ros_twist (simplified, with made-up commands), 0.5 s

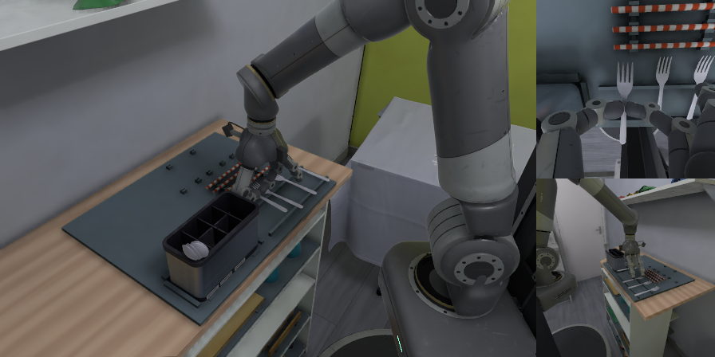R 399 -275 65, 1 0 -100, -65 -76 -1, 0, tips 0 -15 158, 30 107 170, 0 9 160, -30 113 166. Base. Camera 404 475 681, -3 -80 -60, -100 2 2

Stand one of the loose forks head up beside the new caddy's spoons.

twist: {linear: {x: -0.005, y: 0.017, z: 0.083}, angular: {x: 0.37, y: -0.51, z: 0.71}}
gripper: {position: 0.000}
thumb: {thumb_x: 0.000, thumb_y: 0.005, thumb_z: -0.002}
index: {index_x: 0.000, index_y: -0.020, index_z: 0.011}
middle: {middle_x: 0.000, middle_y: -0.007, middle_z: -0.004}
ring: {ring_x: 0.000, ring_y: -0.020, ring_z: 0.013}
cmd_vel: {linear: {x: 0.000, y: 0.000}, angular: {z: 0.000}}
